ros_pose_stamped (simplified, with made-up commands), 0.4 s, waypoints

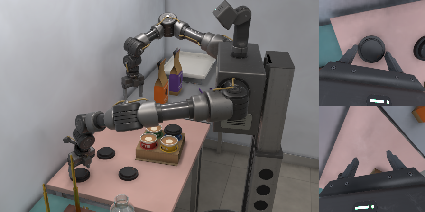R 559 -279 157, 0 0 -100, -76 -65 0, 82. L 697 225 36, 24 -17 -96, -57 -82 0, 80. Base. Camera 162 1472 1058, 13 -87 -47, -99 -15 1
right_pose: {position: {x: 0.5592, y: -0.2795, z: 0.1573}, orientation: {x: -0.907, y: 0.420, z: 0.000, w: 0.001}}
right_gripper: {position: 0.0820}
left_pose: {position: {x: 0.6967, y: 0.2246, z: 0.0358}, orientation: {x: 0.945, y: -0.293, z: 0.140, w: 0.044}}
left_gripper: {position: 0.0797}
base: {forward: 0.0000, left: 0.0000, turn_left: 0.000}

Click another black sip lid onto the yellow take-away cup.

right_pose: {position: {x: 0.5593, y: -0.2795, z: 0.1572}, orientation: {x: -0.907, y: 0.420, z: 0.000, w: 0.001}}
left_pose: {position: {x: 0.6996, y: 0.2217, z: 0.0255}, orientation: {x: 0.945, y: -0.293, z: 0.141, w: 0.044}}
base: {forward: -0.0002, left: 0.0000, turn_left: 0.000}
